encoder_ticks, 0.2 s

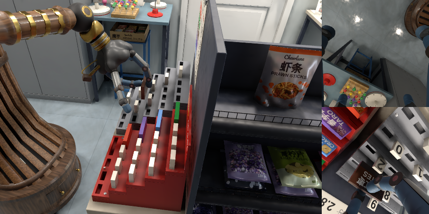R joints 37 81 -103 110 40 -67 -15, 774 -56 180, 60 12 -79, -19 98 0, 195, tips 0 -142 158, -10 0 161, 0 140 160, -32 0 183. L joints -9 100 80 117 -104 -95 -20, 426 614 403, 0 0 -100, 0 -100 0, 195, tips 0 110 179, 110 0 179, 0 -110 179, -110 0 179. Torso joints 382. Camera 1040 -727 665, -21 75 -62, 96 29 4
2466,2971,876,3299,2506,1283,1874,195,0,-142,158,-10,0,161,0,140,160,-32,0,183,1947,3189,2954,3380,867,973,1824,195,0,110,179,110,0,179,0,-110,179,-110,0,179,382

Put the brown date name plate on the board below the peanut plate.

2536,2963,845,3340,2483,1305,1865,195,0,-142,158,-11,1,160,0,140,161,-29,-1,182,1946,3189,2953,3381,867,973,1824,195,0,110,179,110,0,179,0,-110,179,-110,0,179,381
